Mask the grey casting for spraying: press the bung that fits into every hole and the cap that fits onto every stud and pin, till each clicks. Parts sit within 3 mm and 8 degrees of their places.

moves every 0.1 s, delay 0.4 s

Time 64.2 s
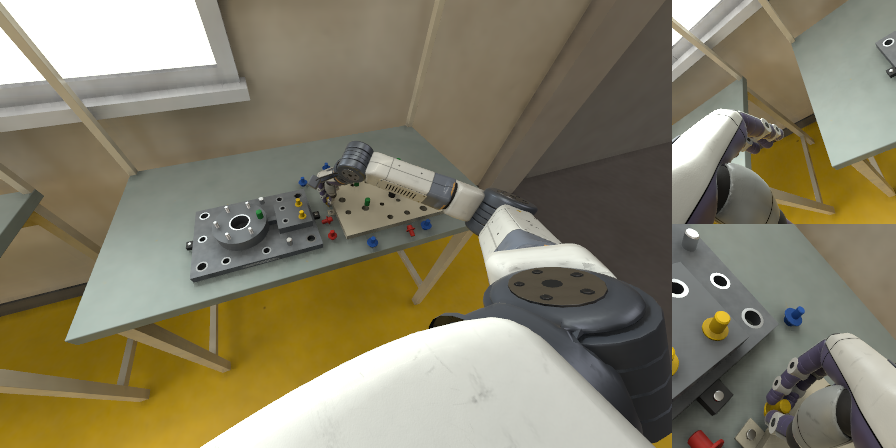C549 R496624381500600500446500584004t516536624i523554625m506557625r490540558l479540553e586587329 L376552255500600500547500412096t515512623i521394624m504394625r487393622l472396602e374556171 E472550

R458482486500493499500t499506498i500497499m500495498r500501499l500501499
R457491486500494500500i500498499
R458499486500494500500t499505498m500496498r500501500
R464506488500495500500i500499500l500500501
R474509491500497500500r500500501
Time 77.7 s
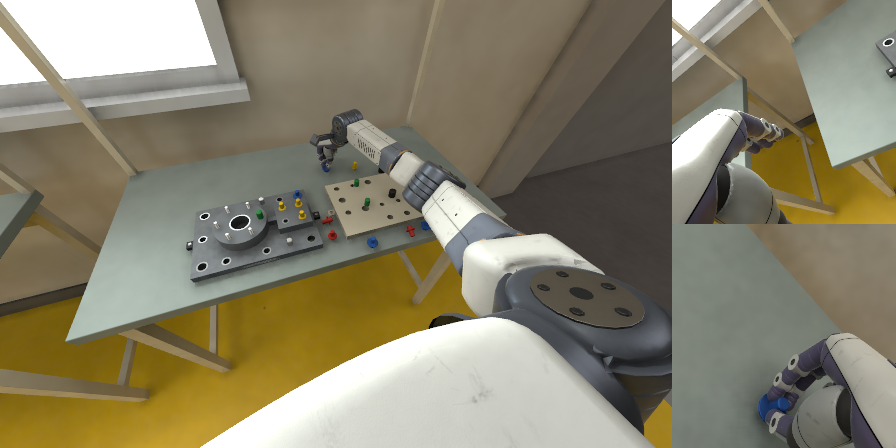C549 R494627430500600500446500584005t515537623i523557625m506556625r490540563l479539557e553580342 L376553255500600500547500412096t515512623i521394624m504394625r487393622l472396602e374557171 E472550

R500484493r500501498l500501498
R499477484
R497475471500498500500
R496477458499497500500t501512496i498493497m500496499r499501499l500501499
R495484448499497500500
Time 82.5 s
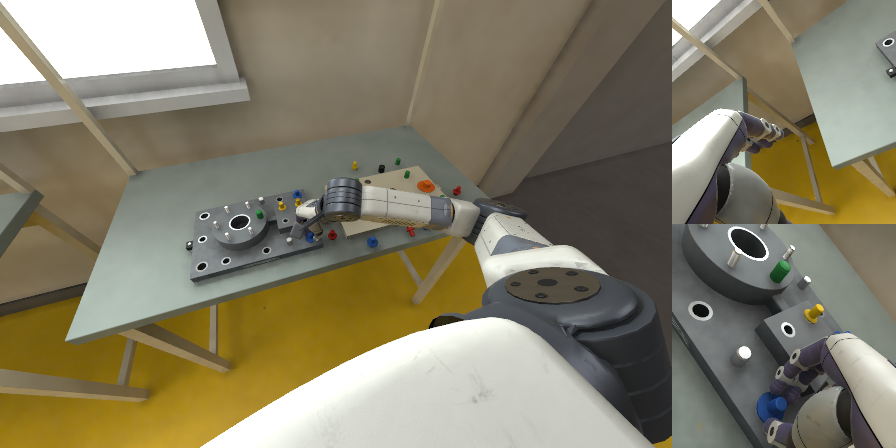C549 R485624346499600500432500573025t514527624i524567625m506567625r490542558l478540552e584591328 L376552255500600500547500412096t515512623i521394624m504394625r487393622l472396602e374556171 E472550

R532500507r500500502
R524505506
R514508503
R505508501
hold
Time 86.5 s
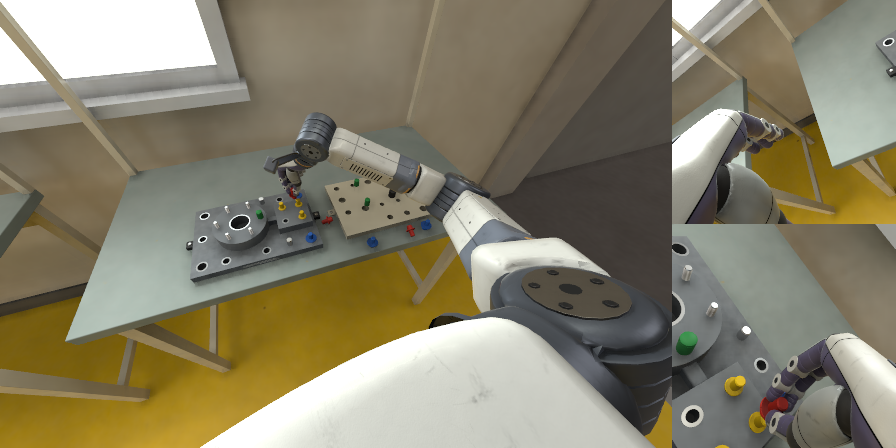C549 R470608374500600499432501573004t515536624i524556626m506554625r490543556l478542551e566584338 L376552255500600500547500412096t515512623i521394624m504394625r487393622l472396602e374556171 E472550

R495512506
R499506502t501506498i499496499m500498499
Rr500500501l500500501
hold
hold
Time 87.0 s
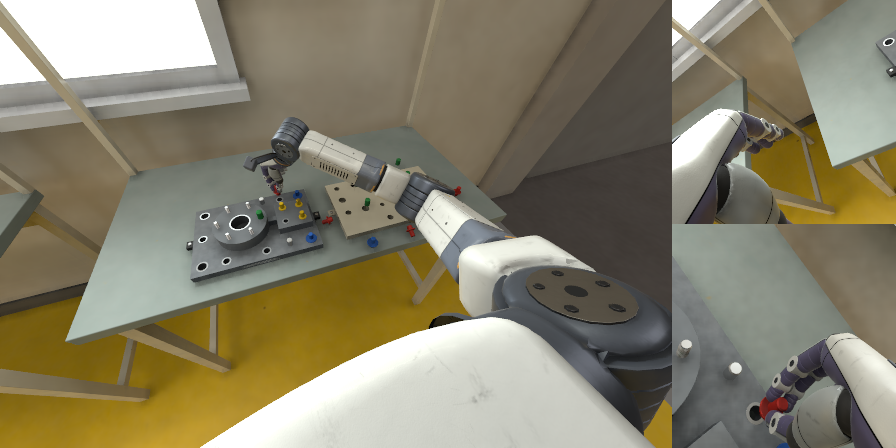C549 R457616385500600499432501573005t515536624i524556626m506555625r490543556l478542551e550585340 L376553255500600500547500412096t515512623i521394624m504394625r487393622l472396602e374557171 E472550

R500506501
R499511502t501507498
R499513501
R499510501
R500508500
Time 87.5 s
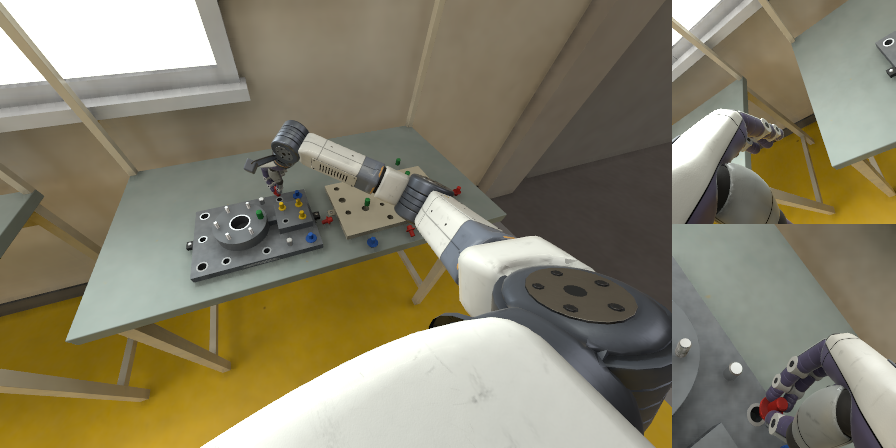C549 R456617386500600500432500573005t515536624i524556626m507555625r490543557l478542551e549586339 L376553255500600500547500412096t515512623i521394624m504394625r487393622l472396602e374557171 E472550

R500507500
R501508500
R501511499
R502513499t501508498i499495498r500500499
R502514500t501509498i498494498m499496499
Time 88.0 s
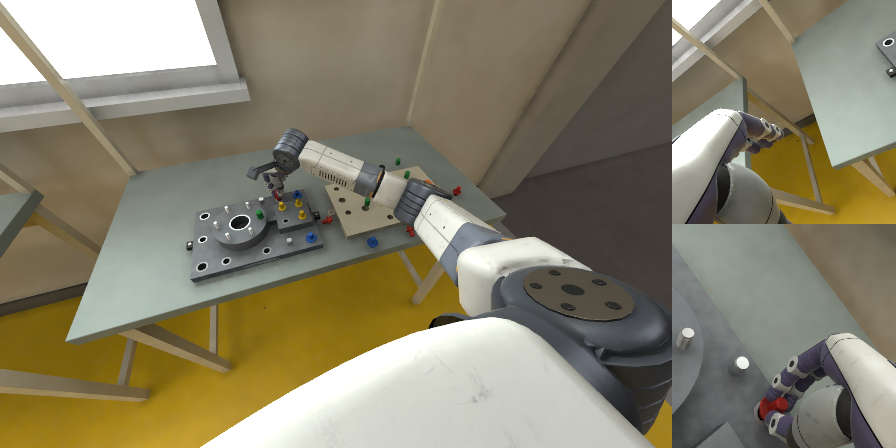C549 R456622386500600500432500573005t515536624i524556626m507555625r490543557l478542551e549588338 L376553255500600500547500412096t515512623i521394624m504394625r487393622l472396602e374557171 E472550

R502514500t501511497m499496498
R501513500t501512496i498493497
Rt502511496l501500499
Rt502510497i499494498m500497499
Rt502512497
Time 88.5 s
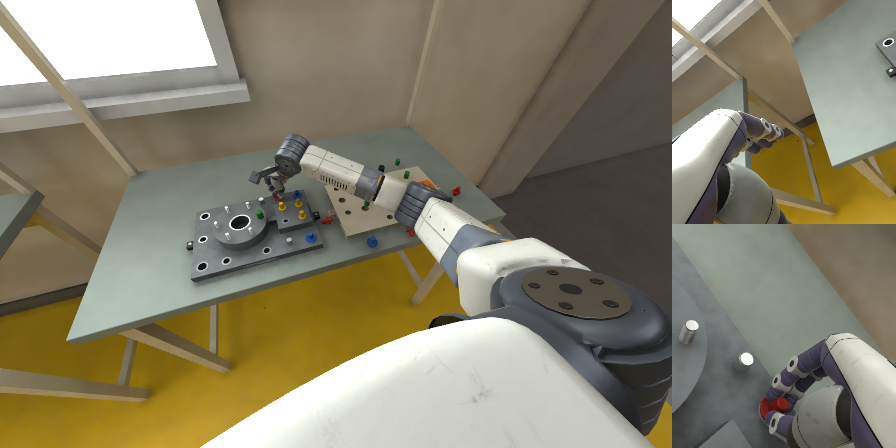C549 R456625387499600501432499573005t515536624i524556626m506554625r490543556l478542551e549589338 L376553256500600500547500412096t515512623i521394624m504394625r487393622l472396602e374557172 E472550

R502508500t501506498i499497499m500498499
R502504500t499500500i500501500m500500499l500500501
R501502500t500498500i500502500m500502500
R501500501t500496500i500504500m500504500
R501497500t500489500i501512500m500513500r500499502l500499501
R502491500t500487500i501516500m500516500r500497503l501498503
R505483501t500492500i500510500m500511501r500498506l501497504
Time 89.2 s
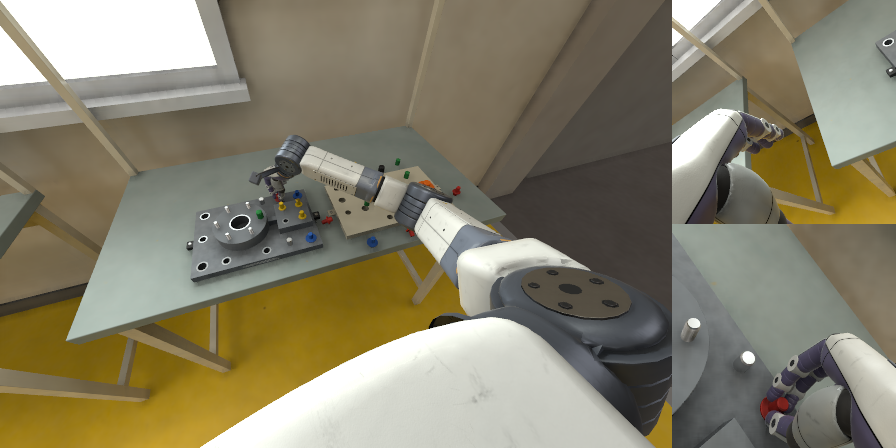C549 R456625386499600501432499573005t515535624i524557625m506554625r490543556l478542551e550590338 L376553255500600500547500412096t515512623i521394624m504394625r487393622l472396602e374557171 E472550

R511476503i499503500r500499504l501499505
R522475507r500500503e519486506
R535479510r500500502l500500503
R546485513r500500502
R550491514r500500502l500500502
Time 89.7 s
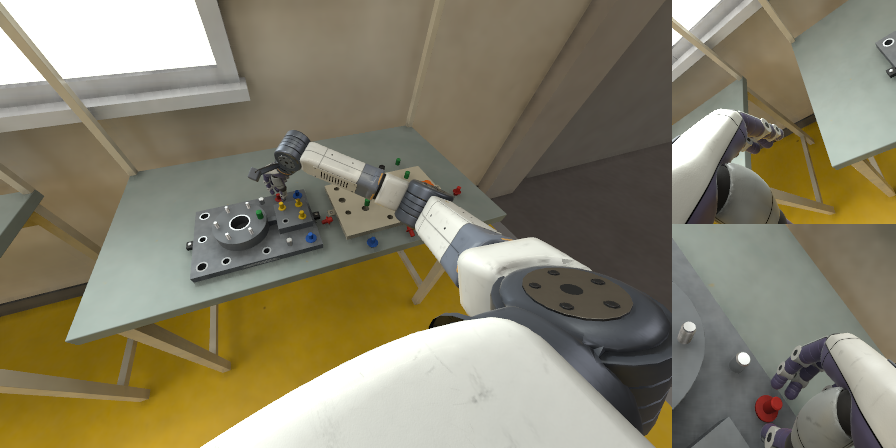C549 R457622386500600500432500573034t515523624i525572625m506570625r490540560l479539554e550588338 L376553255500600500547500412096t515512623i521394624m504394625r487393622l472396602e374557171 E472550

R551494514r500500502
R550497514r500500502
R551498514
R551500514
R551501514
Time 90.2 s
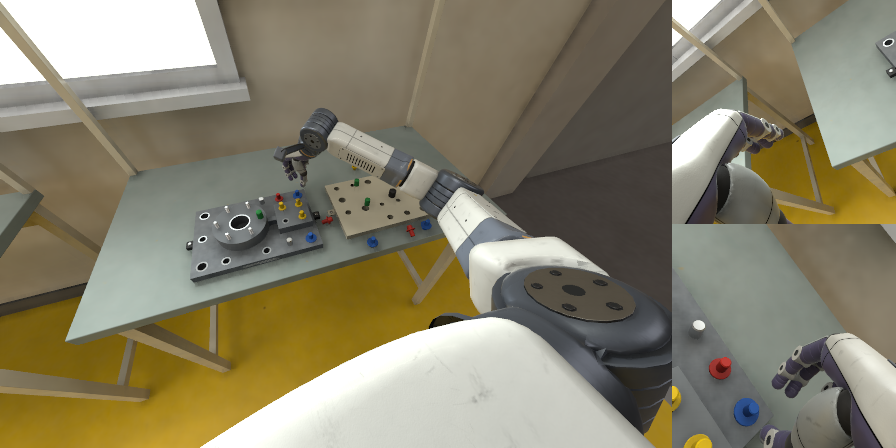C549 R475612391500600500432500573034t515522624i524571625m506571625r490540564l479539559e565583339 L376552255500600500547500412096t515512623i521394624m504394625r487393622l472396602e374557171 E472550

R551503514
R547504513
R540505511
R530507509e517493492
R519508506
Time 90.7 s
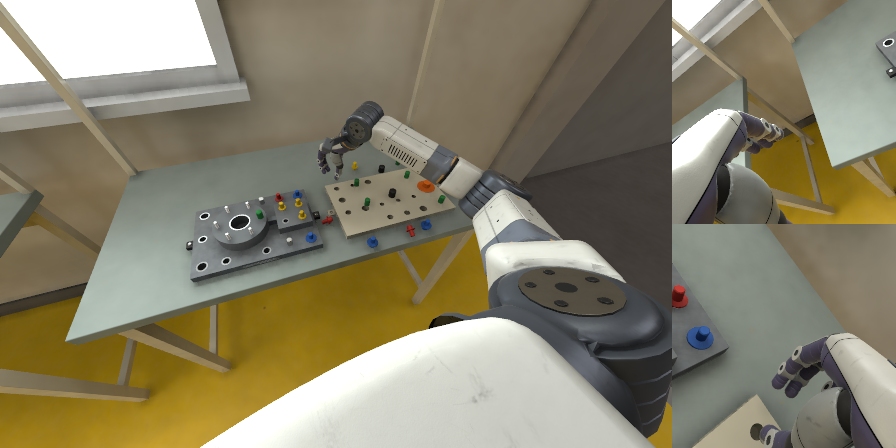C549 R501611398500600500432500573034t515522624i524571625m506571625r490540566l479539560e584580334 L376552255500600500547500412096t515512623i521394624m504394625r487393622l472396602e374557171 E472550

R510506503
hold
hold
R500500500
hold
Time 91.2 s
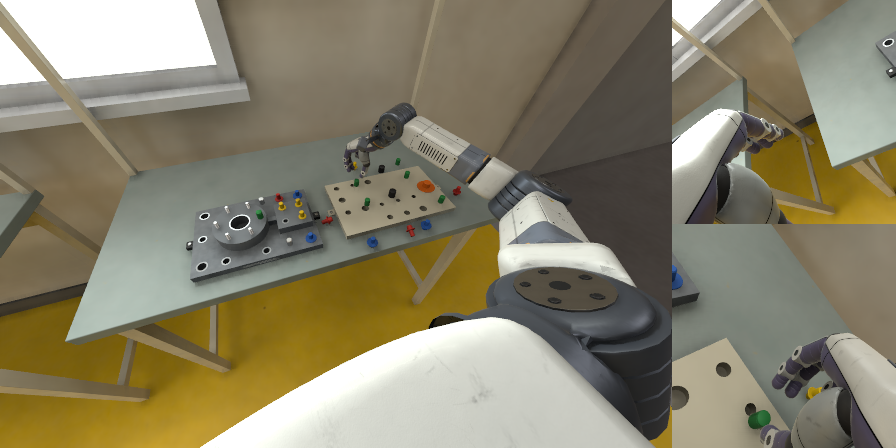C549 R520614403500600500432500573034t515522624i524571625m506571625r490540566l479539560e595577329 L376552255500600500547500412096t515512623i521394624m504394625r487393622l472396602e374557171 E472550

R500502500t500504500i500496500m501495500
R500510500
R499518500t500504500i500496500m500495500
R499520500t500503500i500496500m500494500
R499517500t500503500i500496500m500495500
R500512500t500503500i500496500m500494500
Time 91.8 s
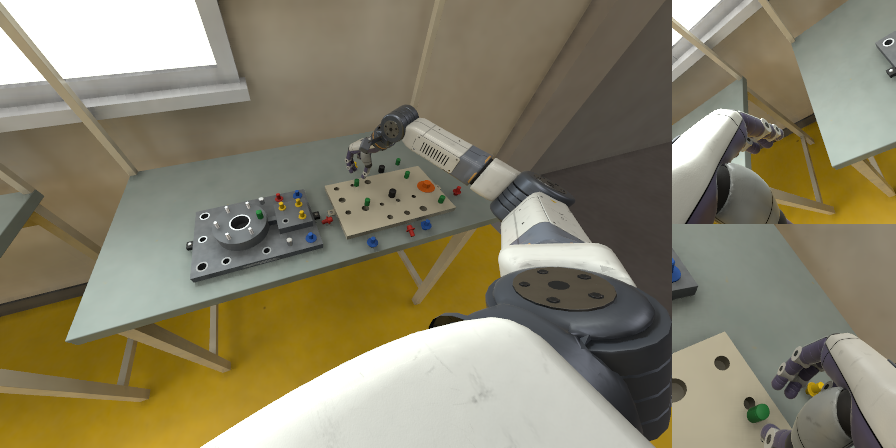C549 R521616404500600500432500573029t515524624i524569625m506568626r490540566l479539560e595577329 L376552255500600500547500412096t515512623i521394624m504394625r487393622l472396602e374557171 E472550

R500507500t500504500i500496500m500494500
R500503500t500504500i500495500m500494500
Rt500504500i500495500m500494499
Rt500504500i500495500m500494499
Rt500503499i500499499m500498499
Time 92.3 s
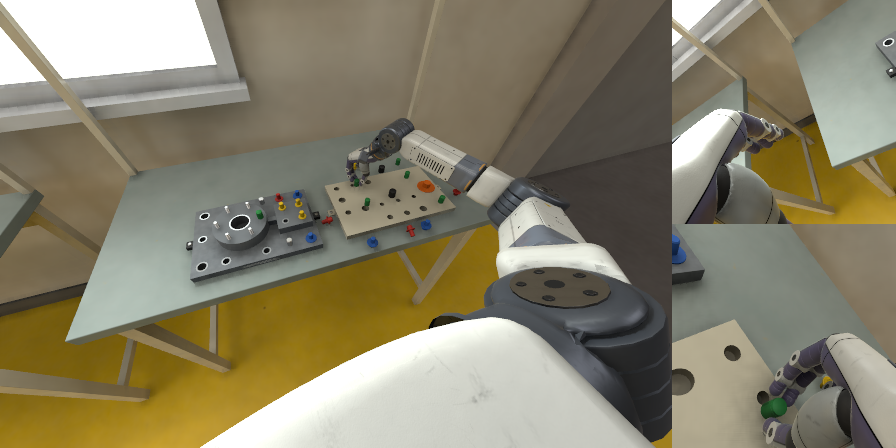C549 R521624404500600500432500573017t515529624i524563625m506560626r490540566l479539560e595580328 L376552255500600500547500412096t515512623i521394624m504394625r487393622l472396602e374557171 E472550

Rt501509497i499497498m499497498r500501498l500500498
Rt502515495i498494497m499496497r500500497l501500497
Rt501515495i498493497m499495497r500500497
Ri498491497r500500497l501501497
Rt501512496i498490497m500496499r500500497
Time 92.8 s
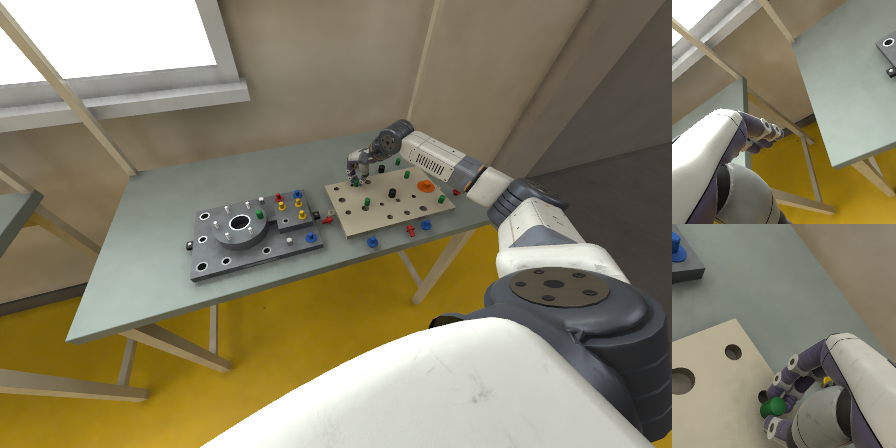C549 R520624404500600500432500573010t515532624i524559625m507554625r490540566l479539560e595580328 L376552255500600500547500412096t515512623i521394624m504394625r487393622l472396602e374557171 E472550

R500497500r500500497l500500498
R499492500r500500497l500500498
R494484498
R487478494t501513496i499489496r500501497l500501498
R476475489
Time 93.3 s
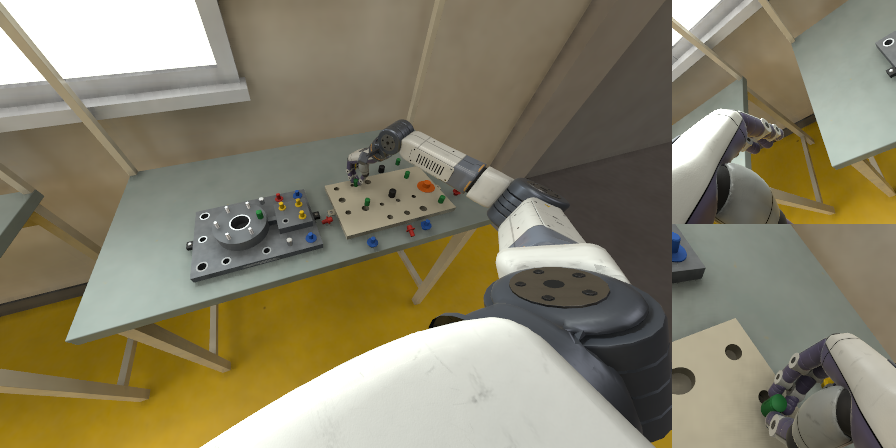C549 R520624404500600500432500573006t515535623i523560625m506552624r490540561l479540555e595580328 L376552255500600500547500412096t515512623i521394624m504394625r487393622l472396602e374557171 E472550

R465477485
R456481481r499501499l500501499
R452485480
R452488480
R452490480r500502499e469502513
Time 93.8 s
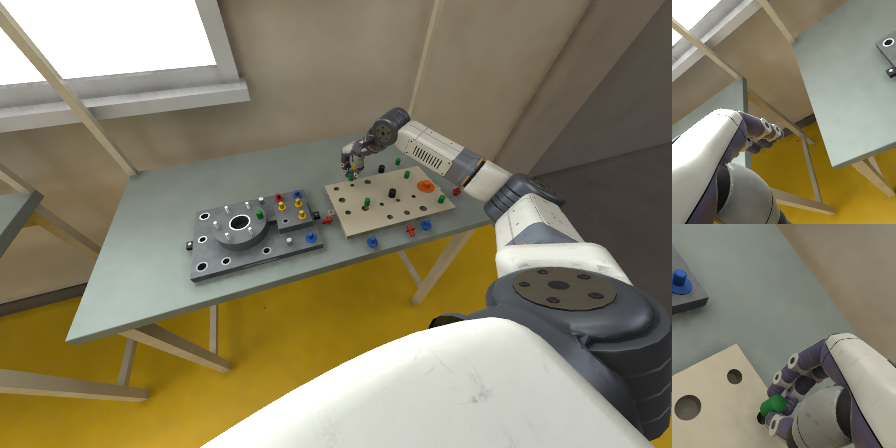C549 R514615401500600500432500573006t515535623i524559625m506552624r491541557l479541552e593578329 L376552255500600500547500412096t515512623i521394624m504394625r487393622l472396602e374557171 E472550

R452492479
R451493479
R451494479
R450494479
R451495479
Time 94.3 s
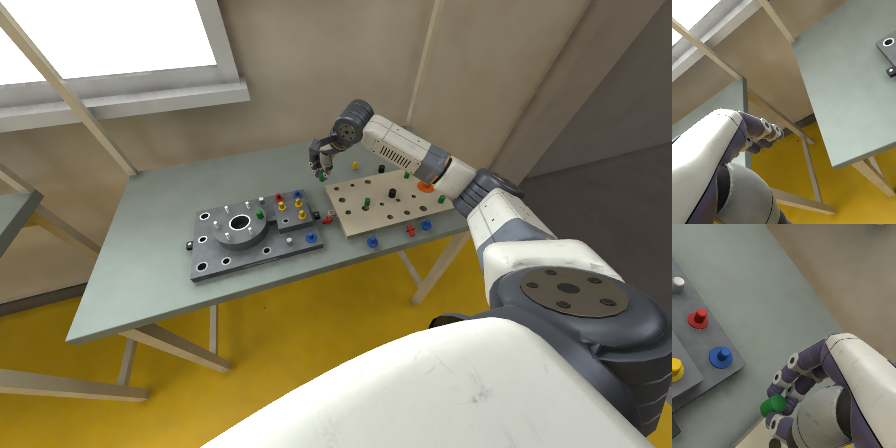C549 R490608390500600500432500573006t515535623i525559625m506552624r490543556l478542551e579580336 L376552255500600500547500412096t515512623i521394624m504394625r487393622l472396602e374556171 E472550

R452495479
R452495479
R451495479
R454496480e459495500
R460498483e465494499
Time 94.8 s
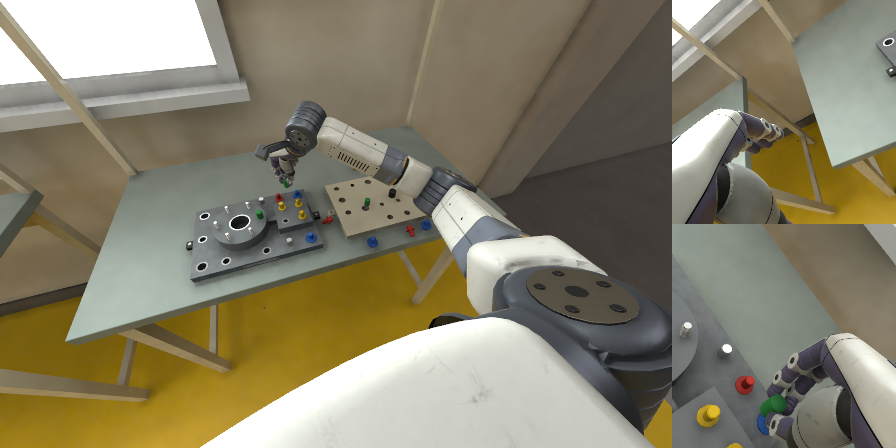C549 R464605380500600500432500573006t515535623i525559625m506552624r490543556l478542551e560582340 L376553255500600500547500412096t515512623i521394624m504394625r487393622l472396602e374556171 E472550

R470501487t502513496i497488496m500498499
R481504492
R490504496
hold
hold
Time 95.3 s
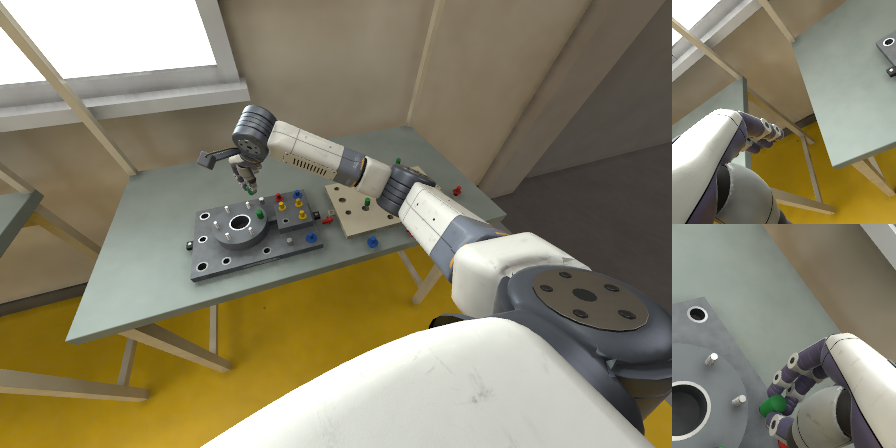C549 R442603370500600500432500573006t515535623i524559625m506552624r490543556l478542551e539581341 L376553255500600500547500412096t515512623i521394624m504394625r487393622l472396602e374556171 E472550

hold
R501508500t503518494i497486495m500496499
R501514501t503519493m500496498
R502515501t503519493i497485494m500495498
R501510501i497484494
R500508500
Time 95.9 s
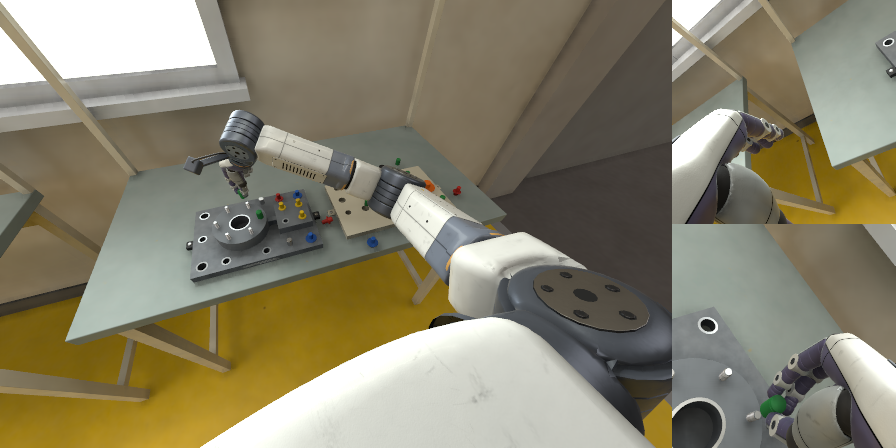C549 R438604368500600500432500573006t515535624i524559625m506552624r490543556l478542551e534581340 L376552255500600500547500412096t515512623i521394624m504394625r487393622l472396602e374556171 E472550

R500508500
R501511500
R501516500
R501518500
R501518500
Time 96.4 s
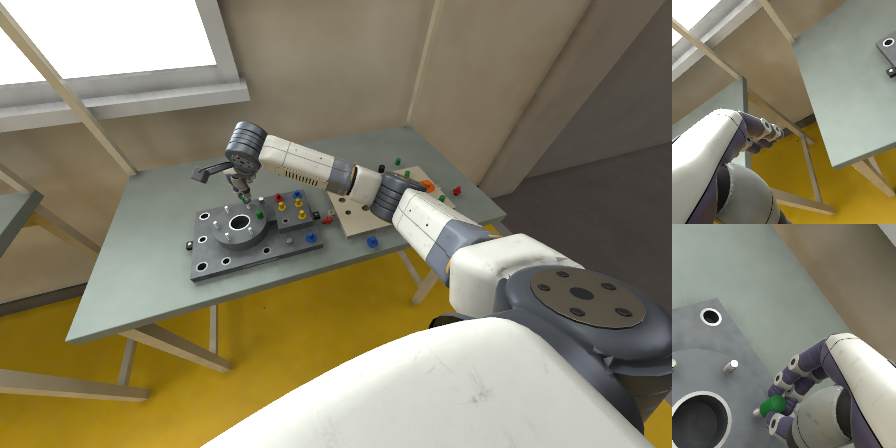C549 R438610369500600500432500573005t515535624i523559626m506551625r490543556l478542551e535584339 L376552255500600500547500412096t515512623i521394624m504394625r487393622l472396602e374557171 E472550

R501512499
Rt502519493i498484493m500497499
hold
hold
R500508499i497484494m500499500
